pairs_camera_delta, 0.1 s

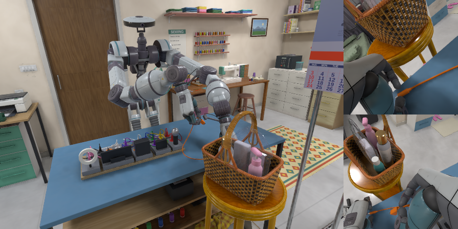R 134 30 941, 55 64 54, -25 74 -62, 0, tips 24 46 133, 28 67 136, 8 55 82. L 291 214 1016, 4 94 35, -25 -33 91, 9, tips 24 -37 133, 26 -79 135, 9 -54 92. Base. Camera 576, -4 -94 -35

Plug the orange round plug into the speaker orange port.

R: position x=+0 y=+0 z=+0 grip=+1 thumb thumb_x=+0 thumb_y=+3 thumb_z=-2 index index_x=+1 index_y=-4 index_z=-3 middle middle_x=+0 middle_y=+0 middle_z=-1 | L: position x=+0 y=+5 z=+2 rotation rx=-0.1 ry=+0.0 rz=-0.1 grip=-1 thumb thumb_x=+0 thumb_y=+0 thumb_z=+0 index index_x=+0 index_y=+0 index_z=+0 middle middle_x=+0 middle_y=+0 middle_z=+0 | base forward=+0 left=+0 turn_left=+0.0
